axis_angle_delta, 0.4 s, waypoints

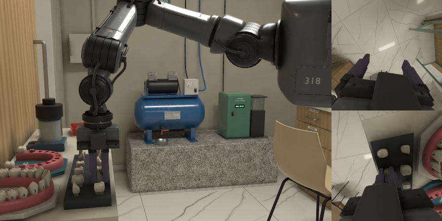R 366 -517 39, 0 0 -100, 57 -82 0, 15. L 321 12 320, 0 0 -100, 0 -100 0, 94. Base. Camera 1015 -56 333, -90 -40 -17, -41 91 0

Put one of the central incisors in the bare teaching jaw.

right position: -0.3 -0.6 5.8; rotation: 0.04 -0.02 1.00 5.5; gripper: 0.8
base: 0.0 0.0 0.0
